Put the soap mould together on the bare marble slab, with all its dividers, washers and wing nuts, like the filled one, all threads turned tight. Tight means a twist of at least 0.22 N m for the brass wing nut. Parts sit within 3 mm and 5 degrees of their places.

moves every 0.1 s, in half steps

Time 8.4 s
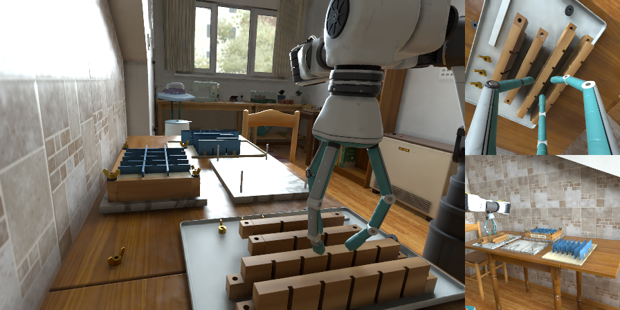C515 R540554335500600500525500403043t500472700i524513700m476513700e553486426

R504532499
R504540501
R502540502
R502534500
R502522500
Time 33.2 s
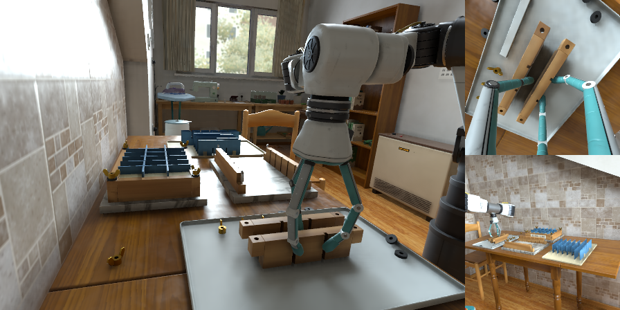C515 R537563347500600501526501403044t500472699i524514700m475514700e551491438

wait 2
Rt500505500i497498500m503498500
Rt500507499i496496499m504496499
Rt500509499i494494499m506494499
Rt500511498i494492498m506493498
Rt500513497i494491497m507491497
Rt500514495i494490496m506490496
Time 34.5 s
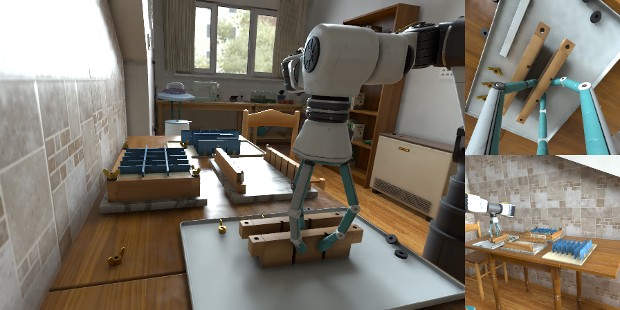C515 R537563347500600501526501403025t500483700i516511699m483511699e551491438

R502428502
R501380506e487444505
R500358518e484432514
R493374563e478440560
R485412612
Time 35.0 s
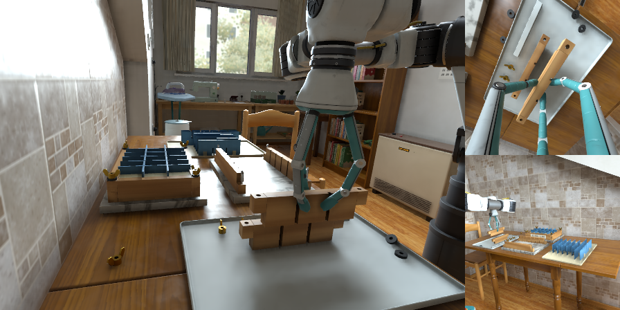C515 R536546349499600500526501403025t500483700i516511699m484511699e548482441

R475454654
R471478674
R473492680
R472496678
R474496677
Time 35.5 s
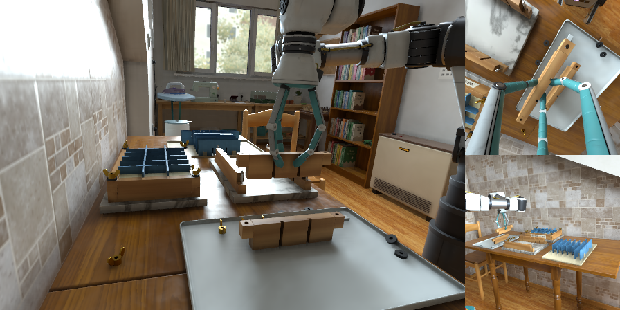C515 R531538384499600500526500403025t500483700i516511699m484511699e546480473

R474496677e537482664
R472496678e549478663
R472496678e557470654
R472496678
R472496678
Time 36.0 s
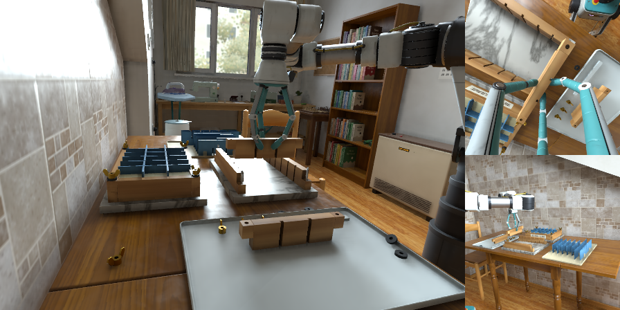C515 R525538420499600500526500403025t500483700i516511699m484511699e556475506

R472494678
R474494679
R472494678
R472496678
R473502673
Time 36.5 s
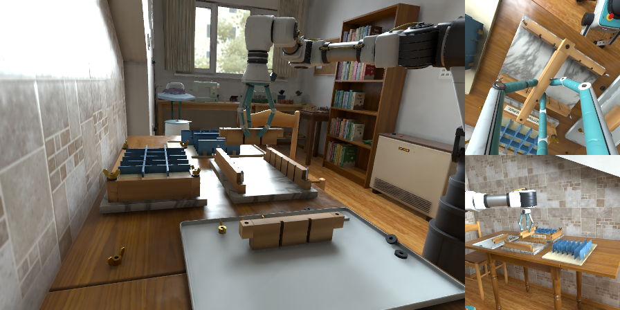C515 R519538456500600500526500403025t500483700i516511699m484511699e574469530

R475510663
R482530627
R489546582
R496542540
hold
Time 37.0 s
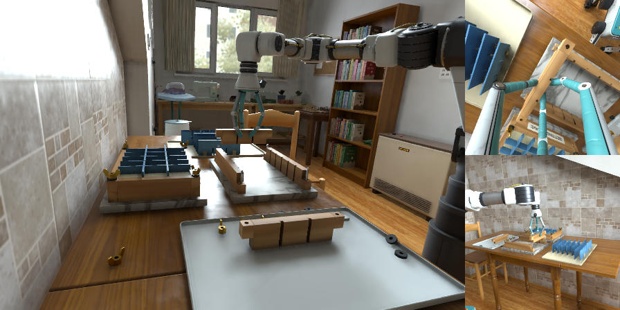C515 R515544480500600500526500403025t500483700i517511699m484511699e586464539

R503506504
hold
hold
hold
R502510498502500500500
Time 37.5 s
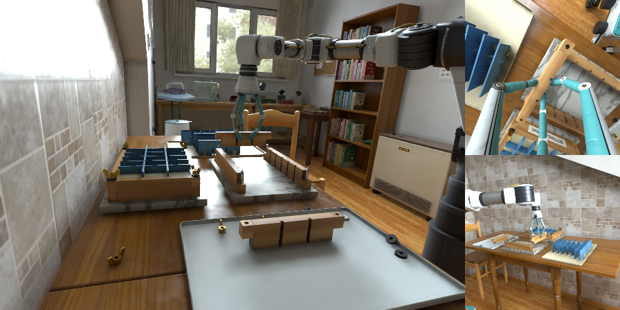C515 R515545481500600501526501403025t500483700i517511699m484511699e586464540

R503522495
R503528493
R503522495
R504516497
R502512500
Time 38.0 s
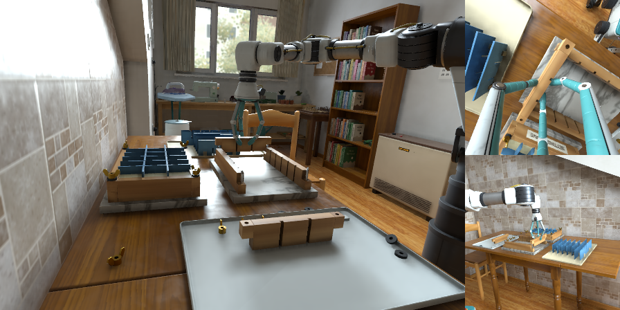C515 R515551480500600502526502403025t500483700i517511699m484511699e585464539

R502508500
hold
hold
hold
R505500503493500497500
R503502505489498496500
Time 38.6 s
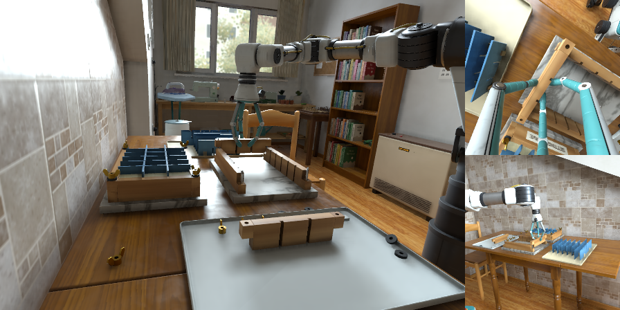C515 R515552480500600501526501403025t500483700i517511699m484511699e585464539

R503502505489498496500
R503502504
R502502500496500499500
R502502500500500500500
R504502499507500503500
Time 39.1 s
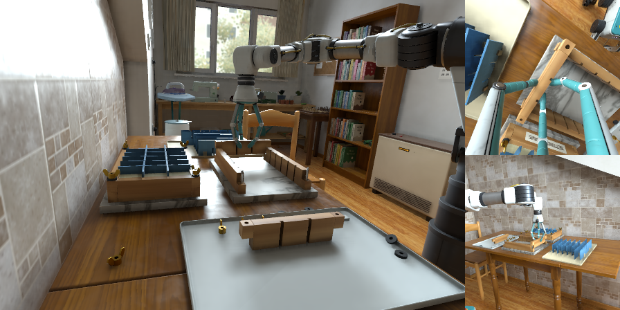C515 R515553481502600496527495404025t500483700i516511699m483511699e586464539

R504502497511500504500
R504502497513500503500
hold
R504500499
R504498499502500502500
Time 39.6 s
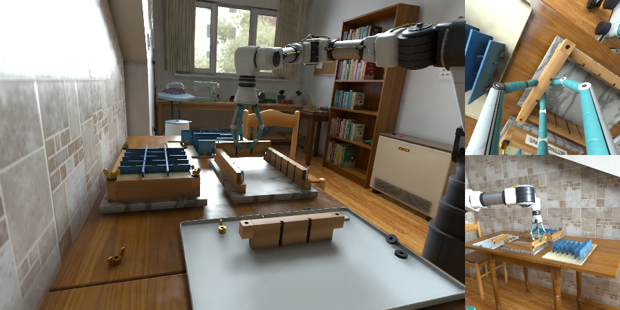C515 R515554481501600502527502404025t500483700i516511699m483511699e584465538

hold
hold
hold
R502514500500500502500
R502528500501502504500
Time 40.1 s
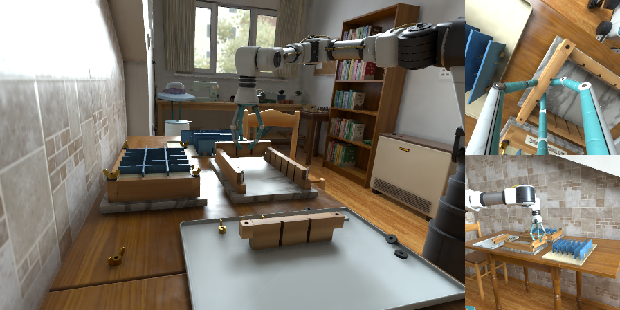C515 R515555481500600503527502404025t500483700i516511699m483511699e584465538

R502532498
R500522498
R502510500
hold
hold
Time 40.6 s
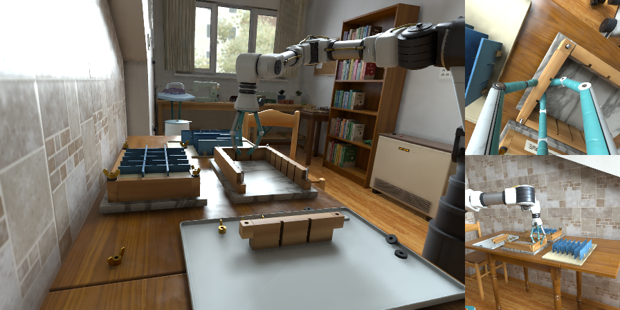C515 R515559481499600503526503403025t500483700i516511699m484511699e584465538

hold
Rt500501500i501500500m500499500
R502498500t500500501i500500501m500500501
Rt500499500i501500500m499500500
Rt500499500i501500500m499500500
Rt500498499i502500499m498500499
Rt500498500i503501500m497501500
Rt500492499i508503500m492503500
Rm492503500
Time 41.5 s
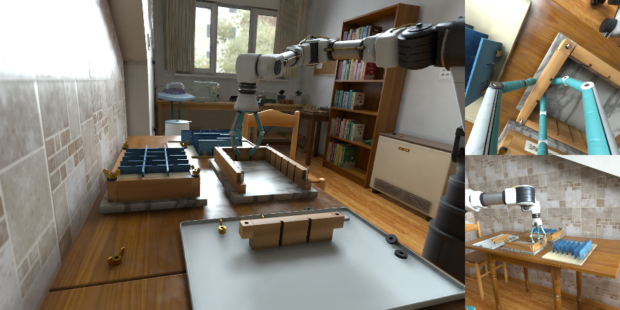C515 R515559481499600503526503403039t500476700i522514699m478514699e584465538

Ri505501500m495501500
Rt500499500i500499500m500499500
Ri498499500
Ri498499500m502499500
hold
R504496497
R503488495
R503474495
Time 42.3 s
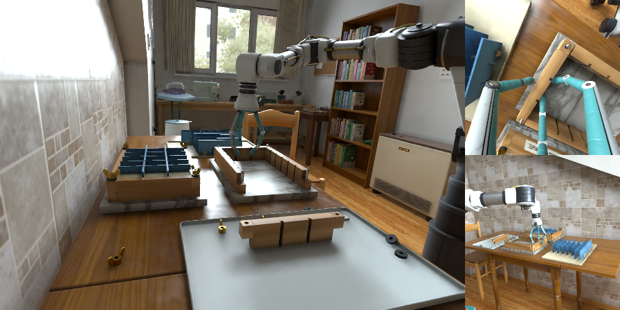C515 R515559480499600503526503403041t500473699i523514699m476514699e584465538

R504454497
R504432499
R504432501
R504452499
hold
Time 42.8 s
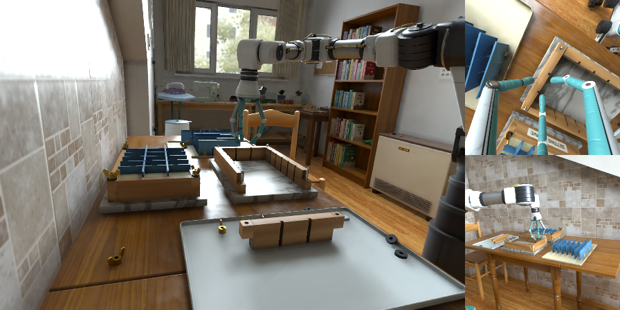C515 R515548480498600503526503403041t500473699i523514699m476514699e585464539

hold
R502496500
hold
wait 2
R507482474
R511472445
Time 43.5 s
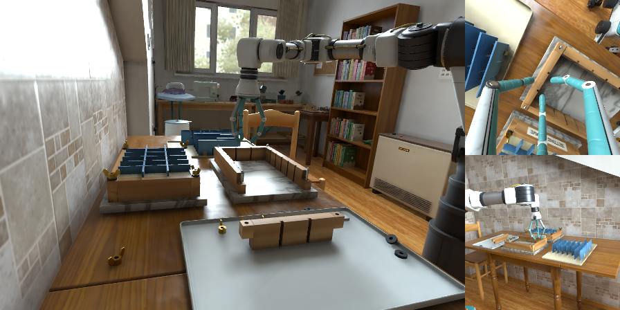C515 R515547479499600503526503403041t500473699i523514699m476514699e585464539

R519470398
R524482364
R529490338
R531496328e414544412
R530496324e414536402
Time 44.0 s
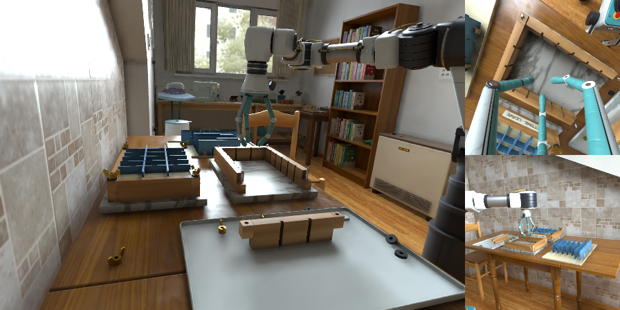C515 R519545454499600503526503403041t500473699i523514699m476514699e572471527

R532498324498500498500e415532389
R532496324
R532498324
R532498324
R532498324498500500500
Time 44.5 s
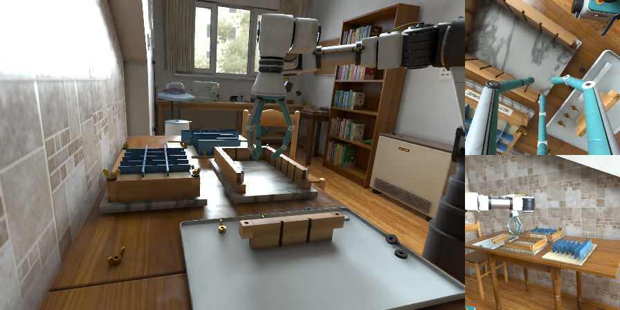C515 R525545414500600502526502403041t500473699i523514699m476514699e555478502

R532498324
R532496324496498501500
R532496324e471514345
R533498325e481510343
R533508329498500500500e492510344
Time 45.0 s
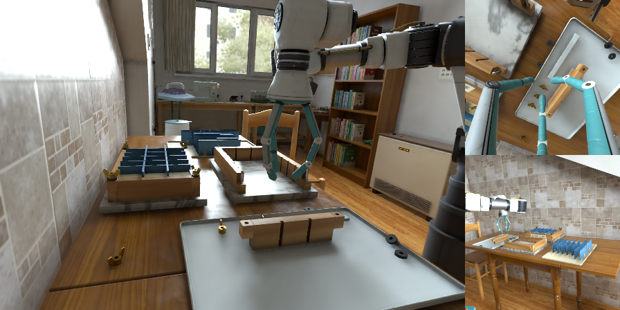C515 R531545378500600501526501404041t500473699i523514699m476514699e547482470

R530520342e502514356
R522542383
R515554427
R510546469
R504528489
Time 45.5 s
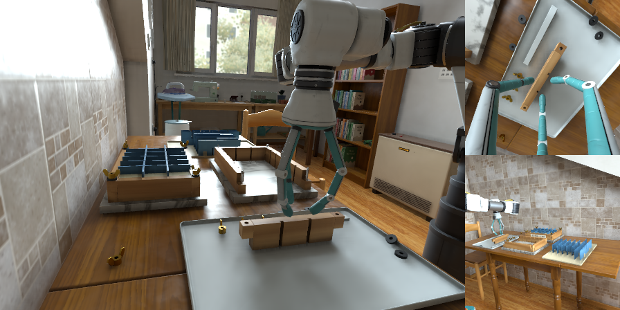C515 R534553359500600501526501404041t500473699i523514699m476514699e547486449

hold
R502500500498500500500
hold
hold
hold
R502506502t500499500i501500500m499500500
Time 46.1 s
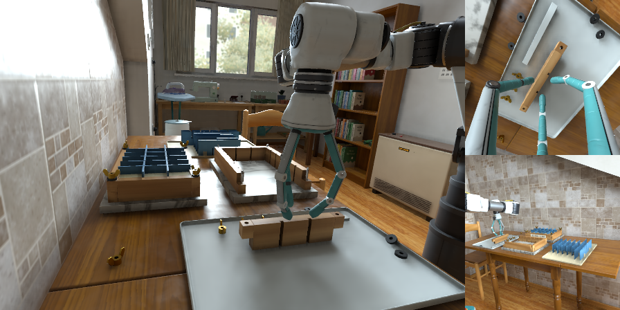C515 R534554359500600500526500404041t500473699i523514699m476514699e547487449

R503516504
R503530504
R502538502
R502538502
R502534500
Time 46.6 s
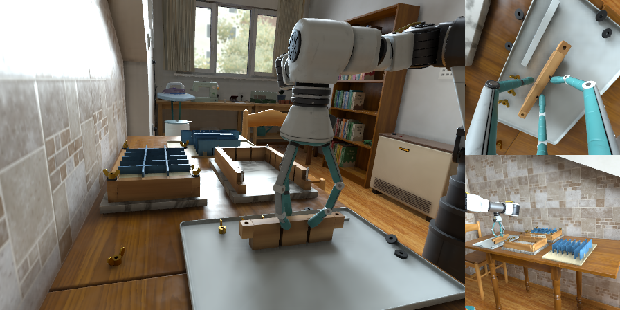C515 R534560359500600500526500403043t500472699i524514699m476514699e548490450

R502522500
hold
hold
hold
hold
Rt500513500i493496500m507496500
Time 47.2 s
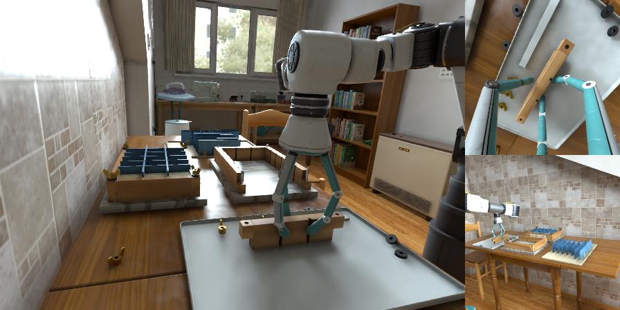C515 R534563359500600500526500403043t500472699i524514699m476514699e548491450

hold
Rt500510500
Rt500506499i497498500m504498500
Rt500508499i496497500m505497500
Rt500511498i495495500m506495500
Rt500512497i494493499m505494499
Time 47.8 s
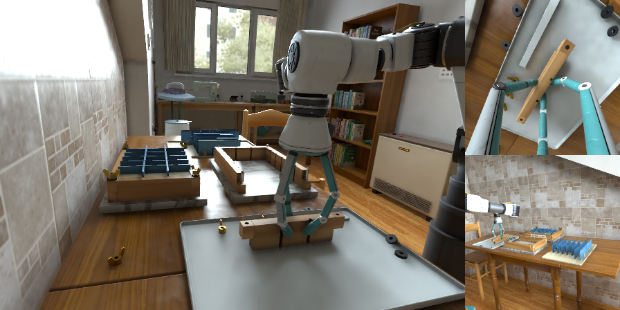C515 R534563359500600500526500403026t500483701i517512701m483512701e548491450

Rt500513496i494492498m504492498
Rt500514495i495490497m504490497
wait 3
R502464500
R502428502500502500500
R501382504498512500500
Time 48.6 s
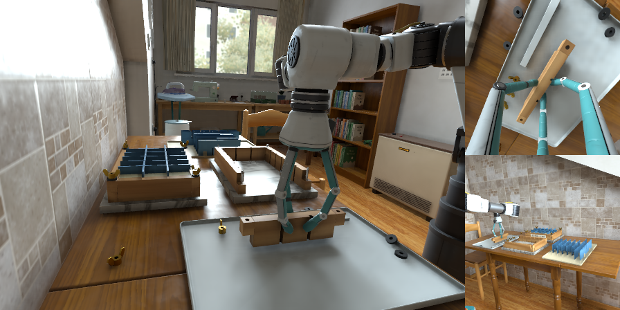C515 R534559359500600500526500403025t500483700i517511700m483511700e548490450

R503362514500530500500e488440511
R502378538500568500500e488448531
R501412565502606500500e491468555
R501454584502632500500e494488579
R501478590500644500500
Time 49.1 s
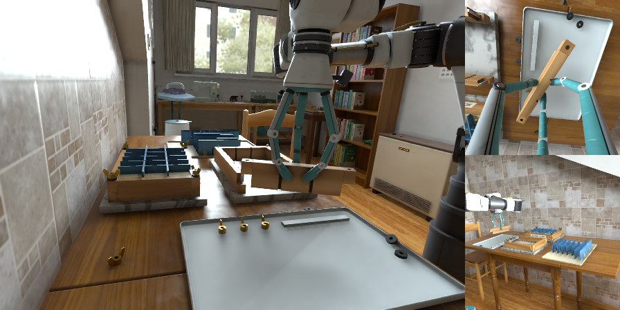C515 R533538368500600500477500403025t500483700i517511700m483511700e546481458

R502492587500648500500
R501494584500648500500
R501496582500648498500
R500496580500648498500
R500496580502648498500e512498577
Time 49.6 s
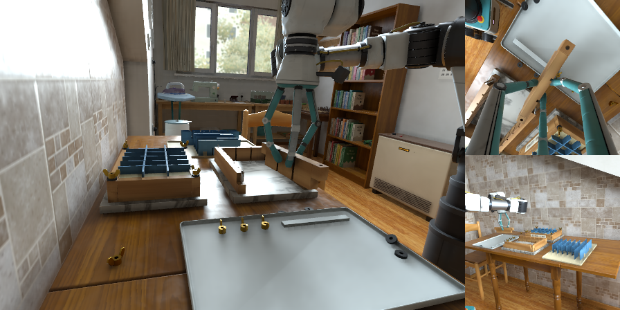C515 R533538385500600499405500470025t500483700i517511700m483511700e547483474

R503496581502648500500e515494579
R501496584502648500500e517492582
R502498585502650500500e522496585
R501504592500650500500e528494592
R501512594500644500500e532492595
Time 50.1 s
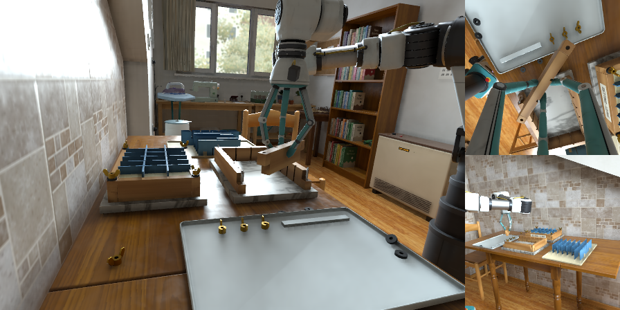C515 R533538402500600500426500568025t500483700i517511700m483511700e551482491

R503532581500614500500
R502548559502580500500
R503542532502544500500
R503526514
hold
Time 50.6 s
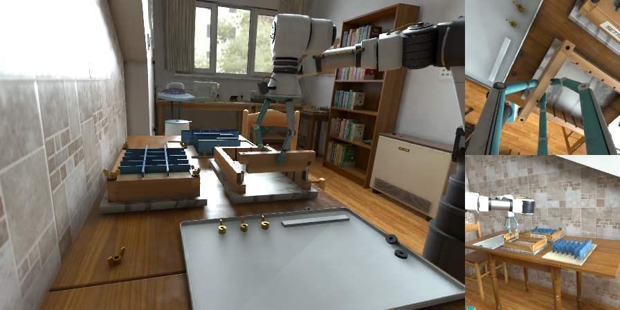C515 R533545414500600500473500596025t500483700i517511700m483511700e555482502

hold
R502496500
hold
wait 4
R502496500498500502500
R502498500
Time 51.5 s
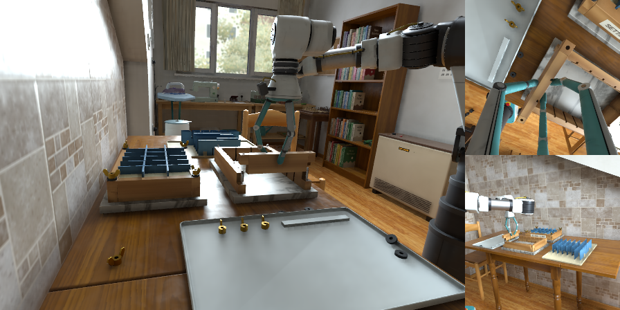C515 R533546414500600500474500597025t500483700i517511700m483511700e556482502

R502508502
R502518502500498502500
R502522502
R502518502
R502514500
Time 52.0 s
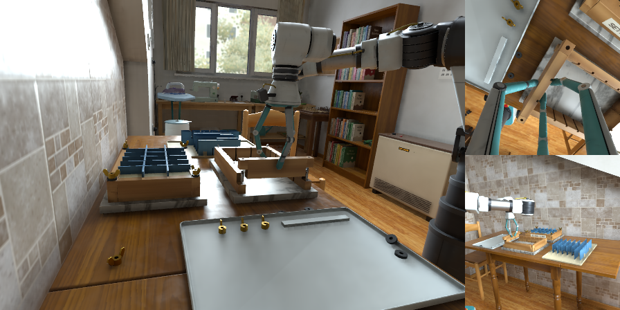C515 R533549414499600500473500596025t500483700i517511700m483511700e556483503

R502512500
R502508500
hold
hold
hold
R504500497507500503500
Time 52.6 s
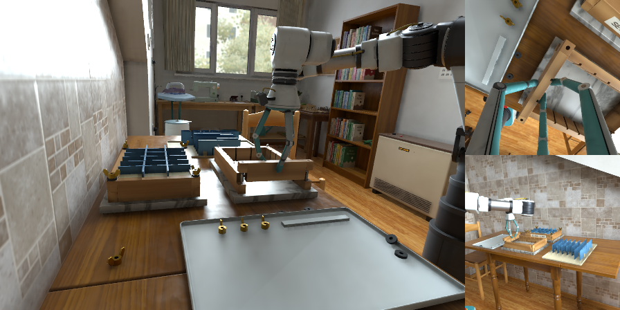C515 R533551414499600500473500596025t500483700i517511700m483511700e556484503

R505502493513500503500
R505504493513500503500
R503502495
R504502497
R504502499t500501500i501497499m499497499
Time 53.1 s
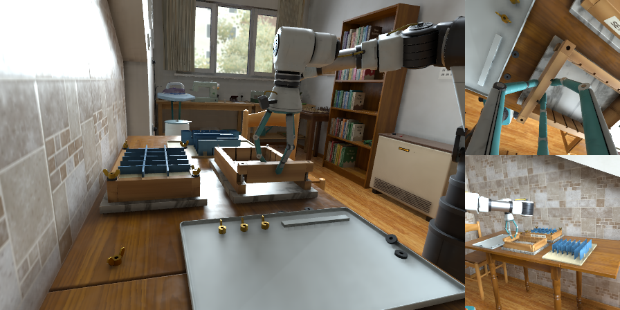C515 R533552414497600506473493596025t500484700i517512700m483511700e555485499

R504504499495500497500t500502499i501495498m499496498
R504502501489500496500t500503498i502493497m498494497
R502502502487500497500t500505498i501491497m499492498
R504502499489500498500t500507498i501489498m499491499
Rt500509498i500488499m499490500
